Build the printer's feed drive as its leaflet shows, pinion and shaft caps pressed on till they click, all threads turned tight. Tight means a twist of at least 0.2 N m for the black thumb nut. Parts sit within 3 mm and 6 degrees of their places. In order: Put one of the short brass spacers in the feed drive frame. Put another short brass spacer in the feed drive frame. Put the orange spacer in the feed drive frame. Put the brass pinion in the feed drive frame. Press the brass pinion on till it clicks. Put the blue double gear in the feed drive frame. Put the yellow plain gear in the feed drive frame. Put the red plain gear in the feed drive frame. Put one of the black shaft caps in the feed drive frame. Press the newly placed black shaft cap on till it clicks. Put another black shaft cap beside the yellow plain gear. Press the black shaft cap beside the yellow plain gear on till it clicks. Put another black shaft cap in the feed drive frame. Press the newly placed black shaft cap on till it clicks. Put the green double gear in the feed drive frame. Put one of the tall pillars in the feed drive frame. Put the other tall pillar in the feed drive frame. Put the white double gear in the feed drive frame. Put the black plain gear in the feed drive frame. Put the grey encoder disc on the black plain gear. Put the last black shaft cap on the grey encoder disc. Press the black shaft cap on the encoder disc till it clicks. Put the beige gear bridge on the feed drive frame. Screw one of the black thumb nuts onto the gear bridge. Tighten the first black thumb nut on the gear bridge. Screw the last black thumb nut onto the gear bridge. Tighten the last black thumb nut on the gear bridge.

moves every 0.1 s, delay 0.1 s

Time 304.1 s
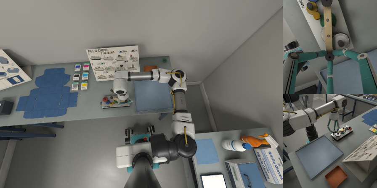C569 R471728325500600500585500552018t500484699i513507699m486509699e558660340

R500498498500566500500
R499498498500566500500e501500500
R499498498500566500500i466486484m530478484
R499498498500565500500
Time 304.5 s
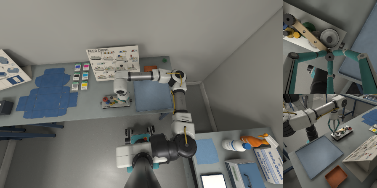C569 R471727325500600500598500481018t500484699i513507699m486509699e558660340

R499498498500554500500
R499498498500541500500
R499498498500531500500
R499498498500527500500i466487484
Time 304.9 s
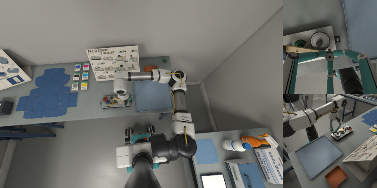C569 R471727324500600500575500434018t500484699i513507699m486509699e558661340

R499498498500525500500
R499498498500525500500
R498498498500525500500i466487484m529477484
R498498498500525500500
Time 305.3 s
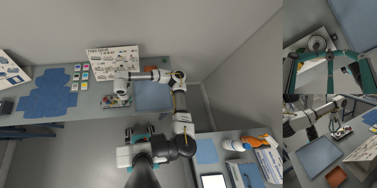C569 R471727324500600500553500415018t500484699i513507699m487509699e558661340

R498498498500525500500
R499498498500524500500
R499498499500519500500i465489484m528476485
R499498499501514500500
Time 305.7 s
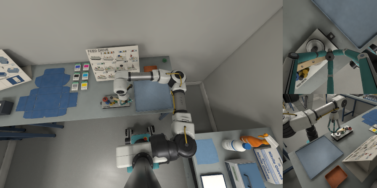C569 R471728324500600499529500404018t500484699i514506699m487509699e558662340

R499498499501511500500
R499498499500509500500
R499498499500509500500i464490484
R499498499500509500500
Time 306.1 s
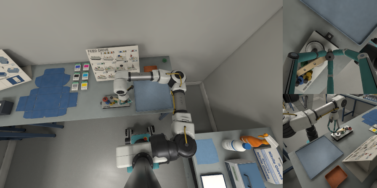C569 R471728324500600500519500402018t500484699i514506699m487509699e558662340

R499498499500509500500
R499498498500509500500
R499498499500509500500i463491484m527475485
R499498499500509500500
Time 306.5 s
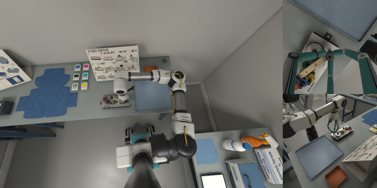C569 R471727324500600500509500400018t500484699i514507699m487509699e558662340

R499498499500509500500
R499498498500509500500
R499498498500509500500
R499498498501508500500t500522492i462492484m527474485
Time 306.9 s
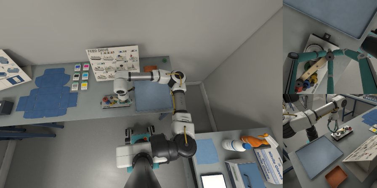C569 R471727324500600500500500400018t500484699i514506699m487509699e558663340

R499498499500509500500
R499498499500509500500
R499498499500509500500
R499498499500509500500
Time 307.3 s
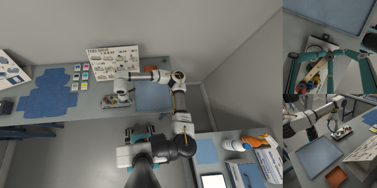C569 R471727324500600500491500400018t500484699i514507699m487509699e558663340

R499498499500509500500i462493483m526473485
R498498499500509500500
R498498499500509500500
R498498499501509500500
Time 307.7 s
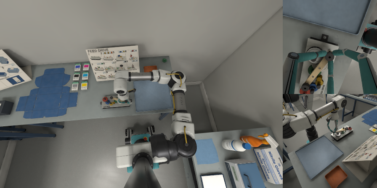C569 R471727324500600499481499402018t500484699i513506699m487510699e558663340

R498498499501509500500i462494484m525471485
R498498499500510500500
R499499499500500500500
Ri461496484m524469485
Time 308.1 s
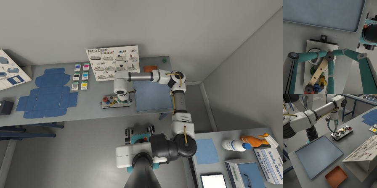C569 R471727324500600500474500404018t500484699i513506699m487510699e558663340

hold
hold
hold
Ri471485486m525469484
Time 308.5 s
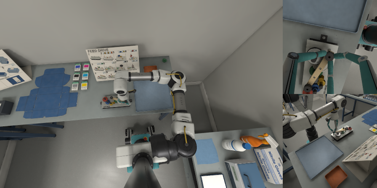C569 R470727325499600500477500403018t500486698i484509689m486497698e558663340

R501494497t500524491i499481497m528488487
R500488494t500518494i509488503m521505495
R499484495500500499500t500513496i512493505m515509498
R498483495t500509498i512496504m510510500
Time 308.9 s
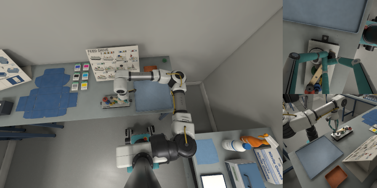C569 R471725325500600500476500403008t500491697i490503693m493490695e558662340

Rt500496503i520506507m495513505
R499494499t500494503i517504505m496512504
Ri512502504m496508503
Ri504500501m499504500
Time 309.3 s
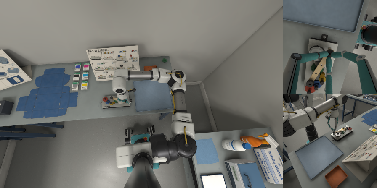C569 R471723324500600500476500403011t500488699i510507699m489504699e557660340

Rt500499500i502500500
Rt500493500i506503500m495505500
Rt500490500i509505500m491506500
hold
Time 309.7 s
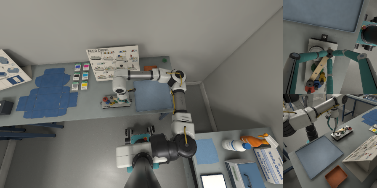C569 R471722324500600500476500403024t500481700i516509700m484509699e557660340

Rt500496500
hold
hold
R499499499500485500500
R499499499500465500500
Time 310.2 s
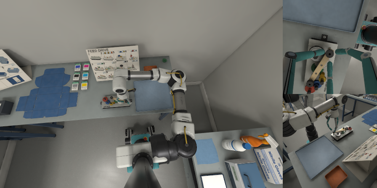C569 R471722325500600500477500403033t500477700i520511700m480511699e557660340

R499499499500447500500
R499499499500438500500
R499499499500435500500
R499499499500434500500
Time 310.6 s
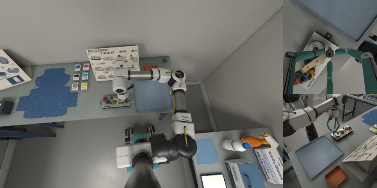C569 R471722325500600500532500405033t500477700i520511700m480511699e557660340

R499499499500433500500
R499499499500434500500
R499499499500448500500
R499499499500468500500
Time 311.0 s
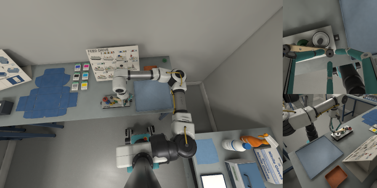C569 R471722325500600500588500452033t500477700i520511700m480512699e557659340

hold
hold
hold
hold
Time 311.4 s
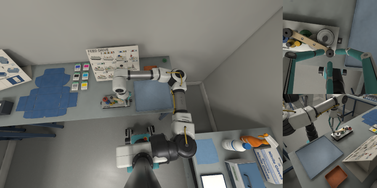C569 R471722325500600500595500470033t500477700i520511700m480511699e557659340

R499504499
R500509499
R500513499
R499513499
R499509499
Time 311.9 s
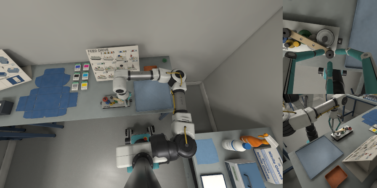C569 R471725325500600500595500470033t500477700i520511700m480511699e558661340

hold
hold
hold
hold
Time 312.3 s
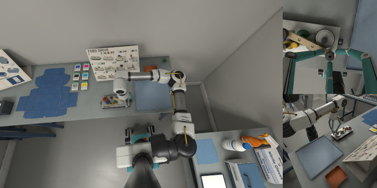C569 R471727325500600500595500470033t500477700i520511700m480511699e558661340

hold
hold
R499500499
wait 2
Rt500505500i495497500m504498500
Rm509495500
Rt500505500i495497500
Rt500505500i495497500m504498500
Rt500501499i498499499m502499499
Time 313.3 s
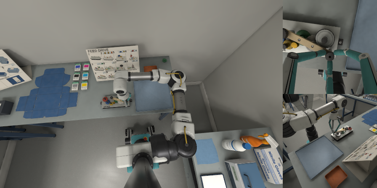C569 R471727325500600500595500470022t500483699i515509700m485509700e558661340

Rt500510497i487493495m513492495
Rt500517493i478488490m523487490
Rt500517494i478487490m523486490
R499499499501502500500
R499499499501505500500
R499499499500508500500m523487490
R499499499500510500500i478488491
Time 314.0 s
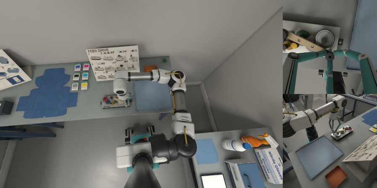C569 R471728325500600500594500467019t500484699i514508699m486509699e557661340

R500499499500511500500
R500499499500511500500i477489491m521485491
R500499499500511500500t500518494i474488489m524483489
R500499499500511500500t500521492i470487487m526481487
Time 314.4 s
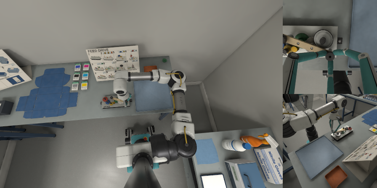C569 R471728325500600500590500456019t500484699i515507699m488510699e558662340

R499499499500511500500t500523491i467486485m528479485
R499499499500511500500i467487485m528478485
R500499499500511500500i466488485m527477485
R500499499500511500500i465489485m526476485
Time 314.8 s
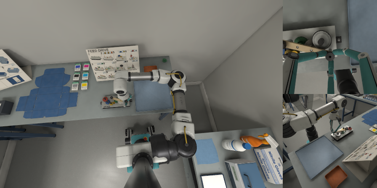C569 R471728325500600500584500446018t500485698i515505699m489511699e558662340

R500499499500509500500
R500499499500507500500i464491485m525474485
R500499499501505500500
R500499499501505500500i464493485m524472485
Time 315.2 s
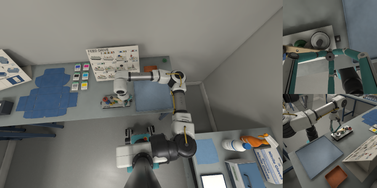C569 R471728325500600500578500438018t500485698i515505699m489511699e558662340

R499499499500504500500
R499499499500504500500i463494485m524472485
R499499499500504500500
R500499499500504500500
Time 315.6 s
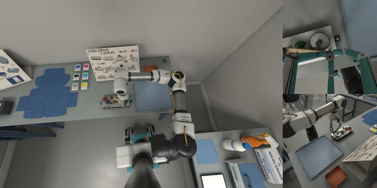C569 R471728325500600500576500435018t500485698i515506699m488511699e558662340

R499499499500505500500i463494485m524470485
hold
R499499498500504500500i463496485m523469485
R499499498500504500500
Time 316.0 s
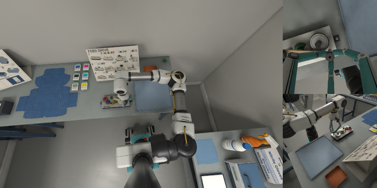C569 R471728325500600500573500432018t500485698i514505699m488511699e558663340

R499499498500505500500
Ri463498485m523468484
R499499499500499500500
Rm522467484
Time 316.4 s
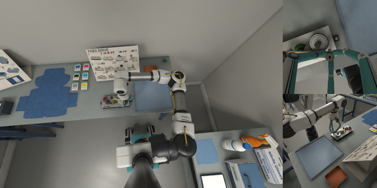C569 R471728325500600500571500429018t500485698i514506699m488511699e558663340

hold
hold
Rt500525490i498486498m525471483
R503496498t500522492i504485501m524503493
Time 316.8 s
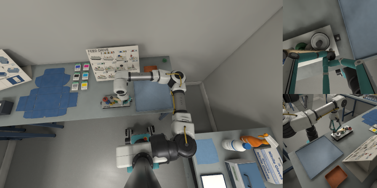C569 R471728325499600500572500431018t500488697i481506686m492487693e558663340

R503491496501500499500t500519494i505487502m522504495
R503487497t500518494i504490501m521505495
R502483497t500516495i507492502m517506497
R502484497500500499500t500511497i509495502m511509499
